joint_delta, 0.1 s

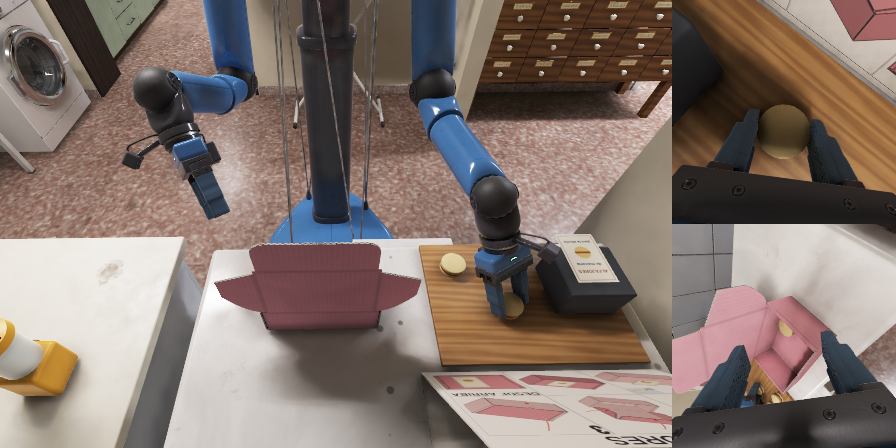R joints 11 2 121 29 -87 -130, 542 -199 195, 60 37 -71, -56 -44 -70, 75. L joints 10 18 74 -12 -60 -159, 654 356 34, 50 27 -82, 47 -88 0, 51. Torso joints 760. Base. Camera 972 16 673, -63 0 -77, 1 100 -1

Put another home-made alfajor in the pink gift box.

R500500501500500500500 L498498538503466494499 B500500500
